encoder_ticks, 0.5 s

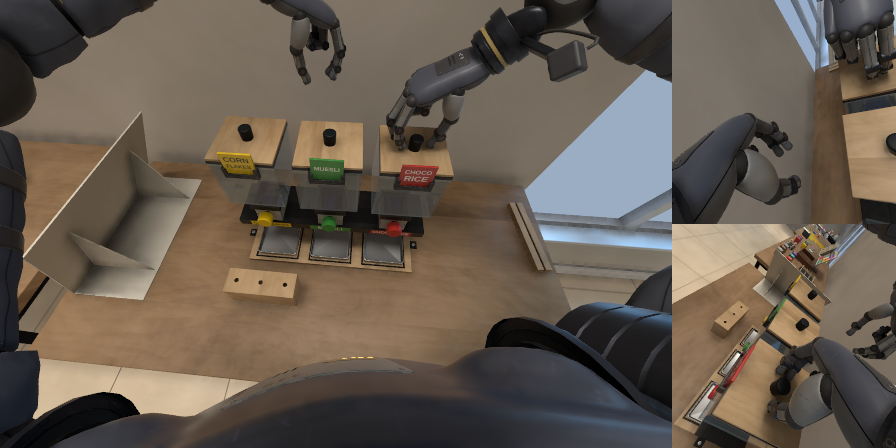R joints 116 67 -102 115 122 -65 -31, 434 -202 1120, 1 0 -100, 24 97 0, 34, tips 15 22 125, 24 71 125, 6 71 125, -10 41 62, -22 40 56. L joints 106 12 -92 62 119 -65 -25, 605 -58 1156, -1 -1 -100, -27 96 0, 34, tips 15 -22 125, 24 -72 126, 7 -71 125, -10 -41 66, -22 -40 59. Torso joints 710. Base. Camera 118 -11 1406, 52 -8 -85, -16 -99 0
3370,2813,893,3360,3441,1312,1693,34,15,22,125,24,71,125,6,71,125,-10,41,62,-22,40,56,3252,2183,1007,2753,3400,1309,1758,34,15,-22,125,24,-72,126,7,-71,125,-10,-41,66,-22,-40,59,710,0,0,2048

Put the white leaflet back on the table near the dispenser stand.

3387,2805,914,3343,3460,1282,1702,34,15,22,125,24,71,125,6,71,125,-10,41,64,-21,40,59,3252,2183,1007,2753,3400,1309,1758,34,15,-23,125,24,-73,126,7,-71,125,-10,-41,66,-21,-40,59,710,0,0,2048
